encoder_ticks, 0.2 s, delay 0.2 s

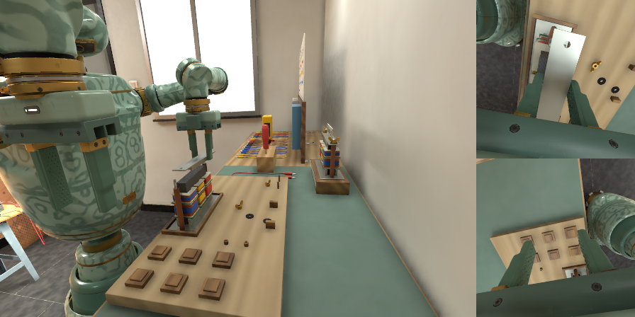R joints 137 71 -112 112 148 -122 -8, 421 -365 236, 0 0 -100, -100 -1 0, 57. L joints 110 17 -90 105 134 -106 32, 417 8 179, 0 -5 -100, 100 0 0, 32. Torso joints 295. Base. Camera 665 -562 348, -24 93 -29, 97 23 -7
3607,2853,771,3322,3734,665,1952,57,3298,2243,1021,3247,3573,846,2411,32,295,0,0,2048

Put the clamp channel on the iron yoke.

3607,2853,771,3322,3734,664,1952,57,3310,2215,1003,3260,3580,849,2446,23,295,0,0,2048
